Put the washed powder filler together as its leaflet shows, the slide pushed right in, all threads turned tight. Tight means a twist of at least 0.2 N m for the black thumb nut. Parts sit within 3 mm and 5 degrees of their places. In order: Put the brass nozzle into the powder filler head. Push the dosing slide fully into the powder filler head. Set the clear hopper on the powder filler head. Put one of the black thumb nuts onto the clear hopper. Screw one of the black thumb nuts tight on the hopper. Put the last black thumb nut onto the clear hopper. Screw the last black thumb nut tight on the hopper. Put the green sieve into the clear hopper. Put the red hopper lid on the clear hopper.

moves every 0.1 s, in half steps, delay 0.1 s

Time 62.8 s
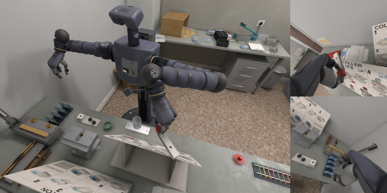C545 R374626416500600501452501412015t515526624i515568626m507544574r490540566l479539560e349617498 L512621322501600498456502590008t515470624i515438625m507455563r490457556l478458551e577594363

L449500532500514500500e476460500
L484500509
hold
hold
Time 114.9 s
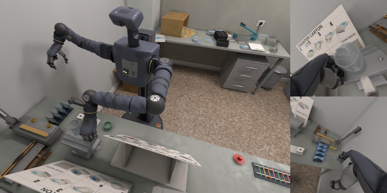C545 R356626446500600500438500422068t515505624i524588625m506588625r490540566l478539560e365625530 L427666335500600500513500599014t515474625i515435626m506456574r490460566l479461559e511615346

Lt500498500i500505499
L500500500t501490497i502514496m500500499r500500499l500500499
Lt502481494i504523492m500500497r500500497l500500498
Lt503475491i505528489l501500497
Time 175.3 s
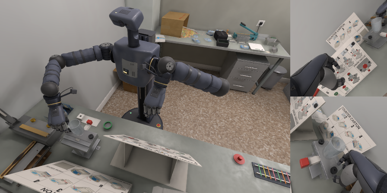C545 R395662346500600500529500404020t515523624i515571625m507544574r490540566l479539559e356620442 L506626345500600500547500588018t516476624i515430625m506456574r490460566l479461560e591612373

R500516500
R500520500
R502518499
hold
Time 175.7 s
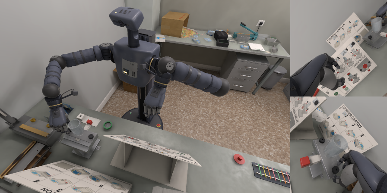C545 R395665346500600500529500404020t515523624i515571625m507544574r490540566l479539559e356621442 L506626345500600500547500588018t516476624i515430625m506456574r490460566l479461560e591612373

hold
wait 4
R500498500
hold
hold
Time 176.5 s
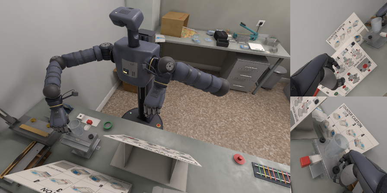C545 R395666346500600500529500404020t515523624i515571625m507544574r490540566l479539559e356622442 L506626345500600500547500588018t516476624i515430625m506456574r490460566l479461560e591612373

hold
R500502500t500505500i500495500
R500504500
Rt500505500i500495500
Rt500504500i500495500
Rt500501500i500495500
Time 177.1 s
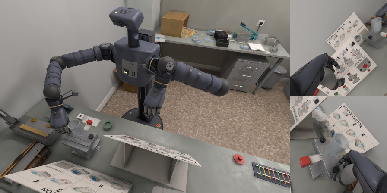C545 R395666346500600500529500404013t515527624i515566625m507544574r490540566l479539559e356622442 L506626345500600500547500588018t516476624i515430625m506456574r490460566l479461560e591612373

Rt500499500i500495500
Rt501508498i501492498r500500499
Rt501517495i502485494m500500497r500500497l500500498
Rt503524492i504479491
R500500503500506500500t502523492m500500497r500500497l501500497
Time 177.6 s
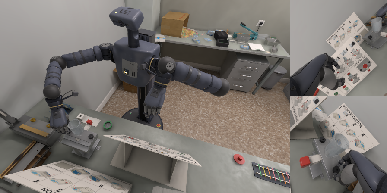C545 R395666346500600500529500404010t515528624i515563625m507544573r490540565l479539559e357622442 L506626345500600500547500588018t516476624i515430625m506456574r490460566l479461560e591612373

R501500502500534500500m500500497r500500497
R500498500500564500500i502479492m500500497r500500497l501501498
R498498501500562500500t504522493i502479492m500500497r500500497l500500498e505482489
R493498500500550500500
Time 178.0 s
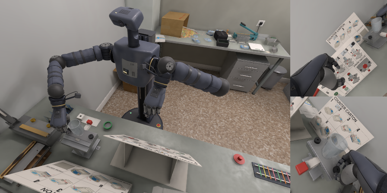C545 R395666346500600501505500400009t511530624i516563625m507544569r490540561l479539555e357620441 L506626345500600500547500588018t516476624i515430625m506456574r490460566l479461560e591612373

R491500501500560500500t510522493m500500497r500501497l500500498
R492500503500572500500t512523493m500500497l500501498
R500498500500552500500
Rt510521493m500501497r499501498l500501499
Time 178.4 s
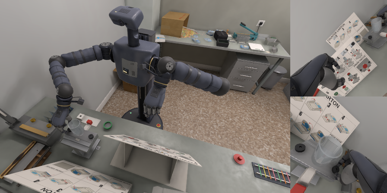C545 R394666346501600500460500409007t511531624i516561625m507544565r491541558l479540553e359619437 L506626345500600500547500588018t516476624i515430625m506456574r490460566l479461560e591611373

hold
Rt512522493i502482493r499501499l500501499
Rt511517495i502485495
R504496499t504507498i501494498
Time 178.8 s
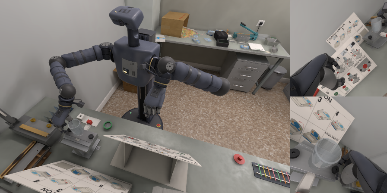C545 R394666346500600500452500412007t509531623i516561625m507545563r490542556l478541552e360618435 L506626345500600500547500588018t516476624i515430625m506456574r490460566l479461560e591611373

R507494500t500499500i501501500m500500501l500499501
R509494499t499498500i500502500
R509496499500496500500t500497500i500502500e500492500
R507498500500462500500t501497500i500503500e488496521
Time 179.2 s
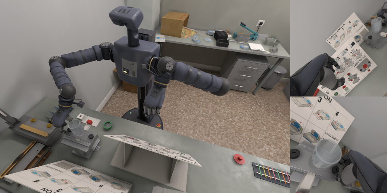C545 R394666346500600500452500412011t508528624i516563625m507545563r490542556l478540552e360618435 L506626345500600500547500588018t516476624i515430625m506456574r490460566l479461560e591611373

R503500500500422500500t504495500i499506500m500499504r500500503l501500502
R497500502500410500500t505497500m500498507r501499504e479502540
R496498501499416498500m500498507r501497504l501499505
R497498500499430498500t503500500m499500506r500499505l500500503
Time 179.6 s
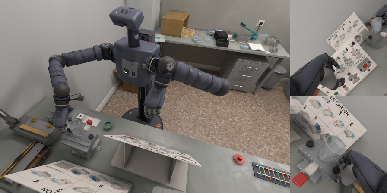C545 R395666346500600501497501400018t512524624i516569625m507544567r490541559l478540554e357618441 L506626345500600500547500588018t516476624i515430625m506456574r490460566l479461560e591611373

R500500500499460498500t502500501r500500504l500500503
Rm500500502r500501503
Rm500500502r500500502l500500502
R500500500500500500500r500500502
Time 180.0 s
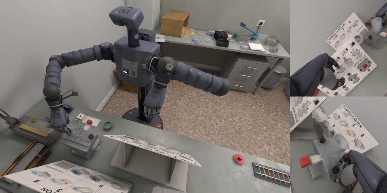C545 R395666346500600500529500404019t515523624i515570625m506543573r490540564l478540558e356620442 L506626345500600500547500588018t516476624i515430625m506456574r490460566l479461560e591611373

R500500500
Rl501499501
Rt500506500i499496500
R500502500
